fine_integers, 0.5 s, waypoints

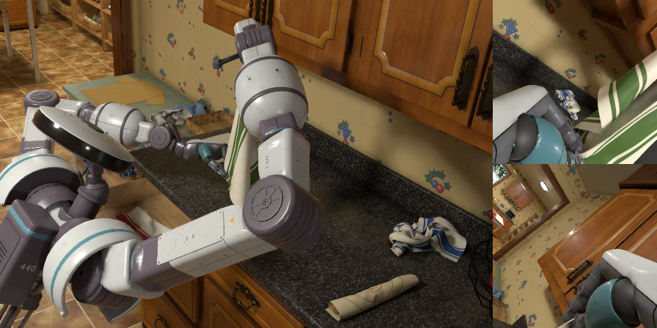R 638 -2 1478, 54 41 -74, 30 73 62, 0, tips 14 55 152, 30 59 154, 6 68 156. L 616 61 1098, -17 -96 -24, -98 17 0, 0, tips 20 -50 153, 30 -63 155, 6 -60 153. Base. Camera -305 -1171 1957, 55 68 -47, 79 -60 6
63759,-242,147795,6525,24829,7846,0,1433,5455,15212,3005,5915,15379,572,6802,15630,61643,6086,109846,12364,-14752,9716,0,1999,-5042,15335,3002,-6291,15499,557,-5982,15327,0,0,0

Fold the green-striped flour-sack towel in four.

63456,-640,145795,7504,24651,7783,0,2565,8647,13744,2823,3892,14363,651,5339,14882,61469,9987,109346,13154,-15850,9698,0,2503,-8429,13783,2780,-3894,14348,671,-5124,14858,12,-8,0
